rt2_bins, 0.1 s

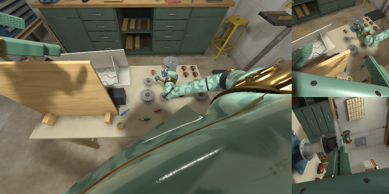R 449 -498 121, 72 -70 2, -2 2 100, 2. L 401 20 506, 35 -71 -61, -93 -33 -15, 110. Base. Camera 92 -40 620, 43 -30 -85, -57 -82 0

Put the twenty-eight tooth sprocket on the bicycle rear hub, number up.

0 128 128 126 128 128 128 255 128 128 128 128 128 128 0 128 128 128
